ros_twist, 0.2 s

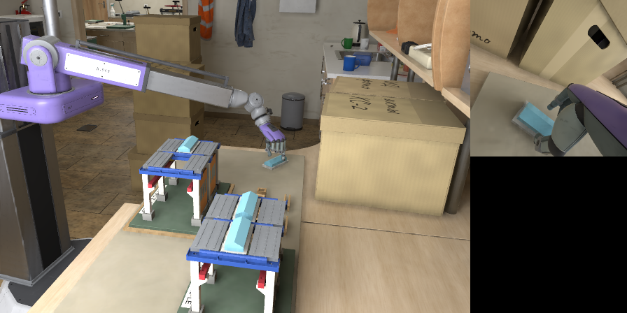R 841 294 51, 2 -1 -100, 90 -43 2, 29, tips 15 14 122, 15 81 123, 6 36 87, -9 31 78, -19 32 70. Base. Camera 1107 -1213 673, -26 89 -38, 96 29 2

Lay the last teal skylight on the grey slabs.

twist: {linear: {x: -0.002, y: -0.002, z: -0.048}, angular: {x: 0.00, y: 0.00, z: 0.00}}
gripper: {position: 0.026}
thumb: {thumb_x: 0.000, thumb_y: 0.016, thumb_z: 0.000}
index: {index_x: 0.000, index_y: -0.010, index_z: 0.000}
middle: {middle_x: 0.000, middle_y: 0.000, middle_z: 0.000}
ring: {ring_x: 0.000, ring_y: 0.000, ring_z: 0.000}
little: {little_x: 0.000, little_y: 0.000, little_z: 0.000}
cmd_vel: {linear: {x: 0.000, y: 0.000}, angular: {z: 0.00}}
